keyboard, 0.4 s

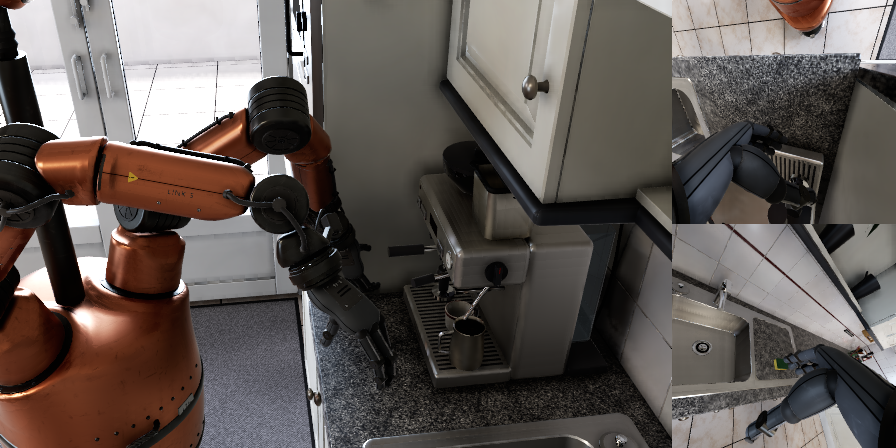R 23 592 641, 0 100 0, 79 0 -61, 81, tips 13 -10 103, 18 89 104, 3 90 105, -11 90 102. L 63 862 1211, 58 52 63, -2 -76 65, 66, tips 13 0 104, 18 -79 106, 4 -79 105, -10 -79 102. Camera 1000, 0 53 85, 100 1 0

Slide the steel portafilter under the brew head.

L> d18 r26 w9 k2 q3 l9
